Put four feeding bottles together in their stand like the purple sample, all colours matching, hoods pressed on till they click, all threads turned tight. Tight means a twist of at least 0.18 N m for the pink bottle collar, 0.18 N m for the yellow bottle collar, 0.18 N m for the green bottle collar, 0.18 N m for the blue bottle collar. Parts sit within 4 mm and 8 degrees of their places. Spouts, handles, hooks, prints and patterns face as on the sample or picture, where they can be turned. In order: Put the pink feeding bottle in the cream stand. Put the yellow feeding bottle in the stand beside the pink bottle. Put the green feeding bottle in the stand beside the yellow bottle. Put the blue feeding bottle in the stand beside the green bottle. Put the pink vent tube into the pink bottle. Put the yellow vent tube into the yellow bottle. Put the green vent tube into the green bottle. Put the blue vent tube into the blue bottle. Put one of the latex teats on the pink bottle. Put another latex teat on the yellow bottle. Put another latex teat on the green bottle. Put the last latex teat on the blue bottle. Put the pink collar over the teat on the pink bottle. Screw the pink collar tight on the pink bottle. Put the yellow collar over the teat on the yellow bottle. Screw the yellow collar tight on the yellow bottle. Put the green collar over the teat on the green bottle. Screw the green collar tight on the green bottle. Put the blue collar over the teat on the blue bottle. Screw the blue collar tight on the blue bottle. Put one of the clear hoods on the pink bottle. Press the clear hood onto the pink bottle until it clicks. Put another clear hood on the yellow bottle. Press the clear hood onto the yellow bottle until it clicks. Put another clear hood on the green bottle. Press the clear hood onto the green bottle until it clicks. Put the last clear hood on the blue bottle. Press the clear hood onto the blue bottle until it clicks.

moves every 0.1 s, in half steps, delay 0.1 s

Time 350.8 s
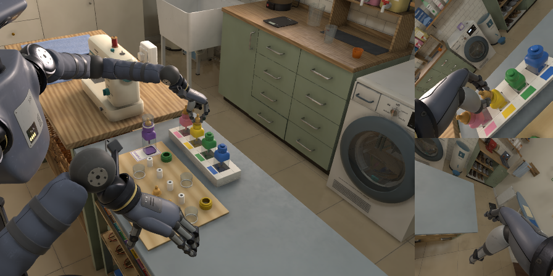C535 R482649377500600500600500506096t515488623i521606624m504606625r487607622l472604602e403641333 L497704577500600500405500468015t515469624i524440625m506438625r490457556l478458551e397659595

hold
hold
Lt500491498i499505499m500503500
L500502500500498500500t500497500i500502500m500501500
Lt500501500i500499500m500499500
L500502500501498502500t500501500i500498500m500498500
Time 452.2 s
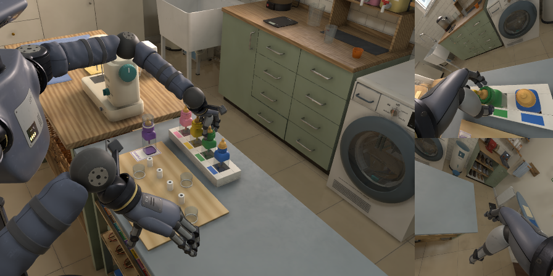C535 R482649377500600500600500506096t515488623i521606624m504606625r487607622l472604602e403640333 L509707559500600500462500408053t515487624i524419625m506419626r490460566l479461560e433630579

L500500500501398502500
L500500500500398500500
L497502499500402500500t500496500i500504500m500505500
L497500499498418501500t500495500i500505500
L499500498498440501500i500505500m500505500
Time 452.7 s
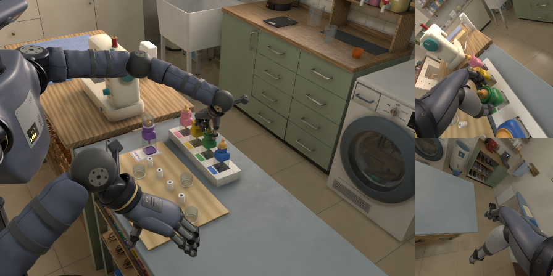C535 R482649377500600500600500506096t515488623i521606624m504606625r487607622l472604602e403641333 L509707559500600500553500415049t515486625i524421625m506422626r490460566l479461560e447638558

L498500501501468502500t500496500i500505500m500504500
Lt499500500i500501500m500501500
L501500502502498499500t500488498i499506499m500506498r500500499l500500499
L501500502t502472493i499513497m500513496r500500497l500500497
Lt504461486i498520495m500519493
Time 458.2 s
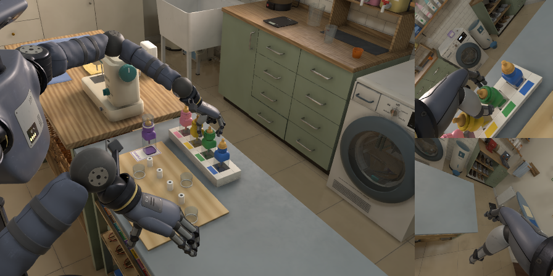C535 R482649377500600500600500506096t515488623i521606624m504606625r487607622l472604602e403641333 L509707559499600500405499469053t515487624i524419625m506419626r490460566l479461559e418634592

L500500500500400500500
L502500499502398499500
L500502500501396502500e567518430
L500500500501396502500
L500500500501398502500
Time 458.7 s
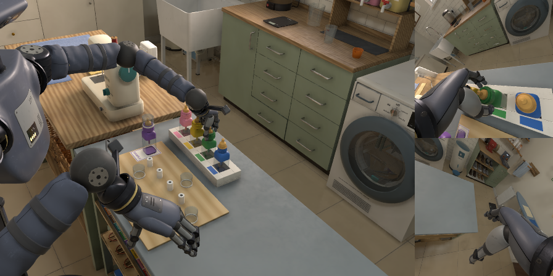C535 R482649377500600500600500506096t515488623i521606624m504606625r487607622l472604602e403640333 L510707559501600500471500404053t515487624i524419625m506419626r490460566l479461559e433638578

L497502499499398503500e552518417
L499500498498398501500
L499500498500408500500t500495500i500505500m500505500
L497502499501428502500
L498500501500454500500t500495500i500505500m500505500
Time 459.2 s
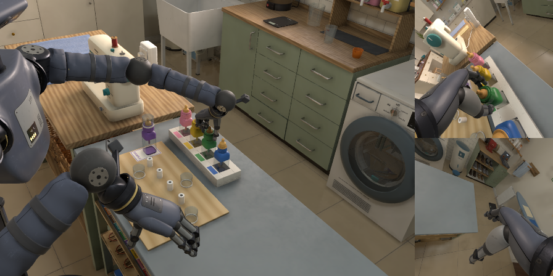C535 R483649377500600500600500506096t515488623i521606624m504606625r487607622l472604602e403640333 L510707559500600500559500419048t515485625i524422625m506422626r490460566l479461559e447643555

L498500501500480500500t500496500i500504500m500504500
Lt500495499m500503499
Lt501480496i499510498m500510497r500500498l500500498
Lt503466489i498517496m500516494r500500497
Lt503464488i498518496m500518494l501500497
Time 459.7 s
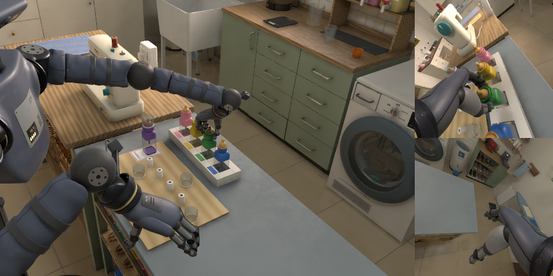C535 R482649377500600500600500506096t515488623i521606624m504606625r487607622l472604602e403640333 L509707559500600500570500428039t515480624i524426625m506426625r490460565l478461558e449644548

L500498500500504500500t503469490i498517496m500516495r500500497
L501500502500526500500t502474493i498515497m500515496r500500497l501499498
L501500502500552500500t501480495i498511498m500511497l501500498
L498502501500576500500t500485497i498508499m500508498r500500497l500500498e467486581
L498502501499594498500t500490498i499506499m500506499l500500498
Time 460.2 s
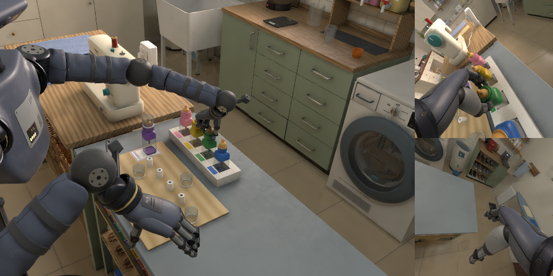C535 R482649377500600500600500506096t515488623i521606624m504606625r487607622l472604602e403640333 L510707559500600500547500412038t516479624i524426625m506426625r490460561l479460555e447644555

L498502501500600500500t500493499i499505499m500505499r500499497l500500498
L500502500500600500500t500494499i499504499m500504499l500499498
L500502500498600501500t500495499i499503499m500503499e447478573
L500502500498602501500t500491499i499504500m500504499r499498500
L499502498500602500500t500486497i499506499m500506498r499498500
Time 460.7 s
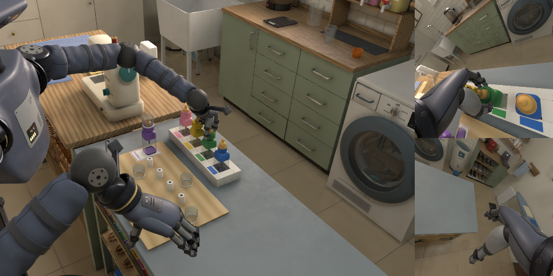C535 R482649377500600500600500506096t515488623i521606624m504606625r487607622l472604602e403640333 L509708559499600500455500411040t516481624i524427625m506427625r491459557l479459552e434639577

L499500498499602498500t501479495i499510498m500509497r499498499l500499499e442486555
L500502500497602499500t501480496
L500502500498598501500t500482496m500509498e453482537
L500500500500582500500i499509498e472478521
L500500500499568498500t500483496m501508498r500500499
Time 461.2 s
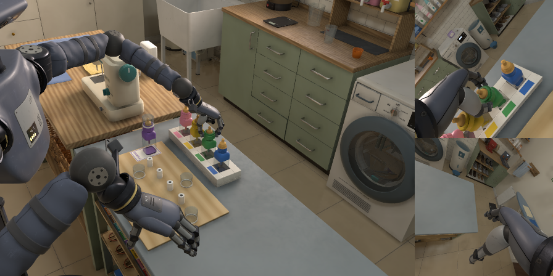C535 R482649377500600500600500506096t515488623i521606624m504606625r487607622l472604602e403640333 L509708559499600501401499485038t516480624i524427625m505427625r490457557l478458551e418634591

L503502501498560501500t500484497i499508499
L503502501498558501500t500485497m501507498
L500502500500558500500
L501500502500556500500t500486498i499507499
L502500499500558500500t500488498m500506499e507538490
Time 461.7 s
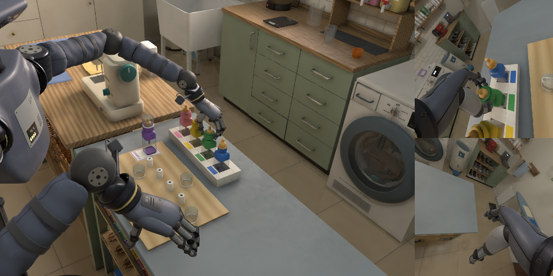C535 R482649377500600500600500506096t515488623i521606624m504606625r487607622l472604602e403640333 L509708559500600500409499541038t515480624i524427625m506427625r490457556l478458551e416633593

L502500499500568500500i499506499e513558481
L500500500500576500500t500489498m500505499e527560468
L500502500499576498500t500494499i499503499m500503499
L500502500500570500500t500499500i500501500m500501500
L500500500500552500500t500501500i500499500m500499500
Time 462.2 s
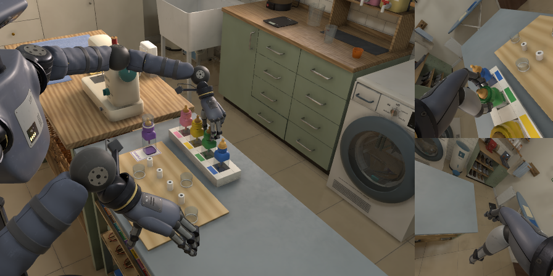C535 R482649377500600500600500506096t515488623i521606624m504606625r487607622l472604602e403640333 L509708559500600499452500588039t516481624i524426625m506427625r490457556l478458551e422645586

Lt500503500i500497500m500497500
L500500500502492499500t500503500i500496500m500496500
L498500501502462499500t499505500i500494500m500494500r500501502l500501501
L499500503500442500500r500500504l501502503
L498498501500430500500r500501504l501502506
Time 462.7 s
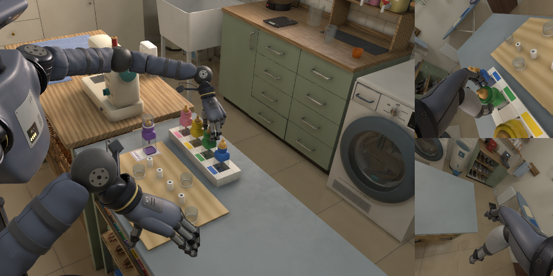C535 R482649377500600500600500506096t515488623i521606624m504606625r487607622l472604602e403640333 L510708559500600500450500587050t515486624i524421625m506421625r490458557l478459552e424646584

L498498501500426500500t500501500i499499500r500502507l500500504e454476539
L500498500500428500500l500501503
L501498497500434500500r500501504l500500502
L499500498500436500500r500500502
L500500500500434500500l501500502
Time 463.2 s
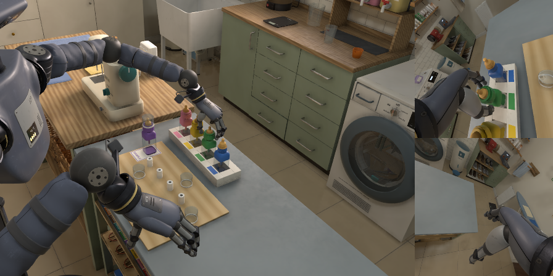C535 R482649377500600500600500506096t515488623i521606624m504606625r487607622l472604602e403640333 L509708559500600501407499538053t515488624i523419625m506420625r490460565l478461557e415641593

L500500500500432500500r500500501
L502498499499432498500
L502498499499424498500l500500501
L502500499500410500500
L501500502500400500500
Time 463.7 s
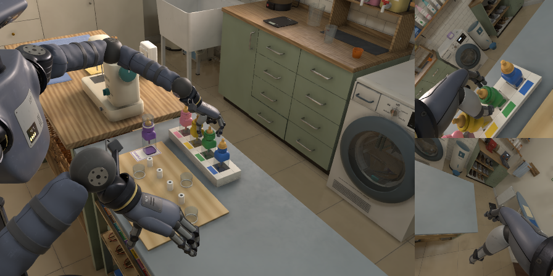C535 R482649377500600500600500506096t515488623i521606624m504606625r487607622l472604602e403640333 L509708559500600500405500470053t515488624i523419625m506420625r490460566l479461559e416641592

L503500501500398500500
L502500499501398502500e566516439
L500502500501396502500
L500500500501396502500
L497500499501398502500
